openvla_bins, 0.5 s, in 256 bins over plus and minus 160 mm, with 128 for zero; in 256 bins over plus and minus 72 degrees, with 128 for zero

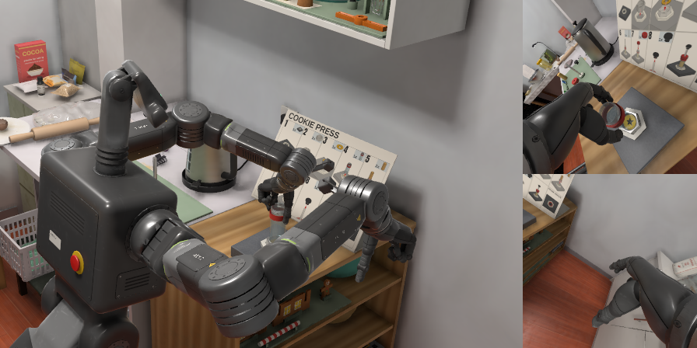R 233 178 1354, -5 88 47, 76 -28 59, 96, tips 15 -12 123, 23 106 124, 6 106 125, -10 40 66, -21 39 60. L 47 103 1859, -4 87 49, 46 45 -77, 59, tips 15 -10 124, 23 -83 125, 7 -84 126, -10 -40 66, -21 -39 60. Base. Camera 1114, 4 -88 -47

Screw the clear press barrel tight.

128 128 128 128 128 128 255 128 128 128 128 128 128 128 128 128 128 128 128 128 128 128 128 128 128 129 112 119 157 128 128 128 128 128 128 128 128 128 128 128 128 128 128 128 128 128 128
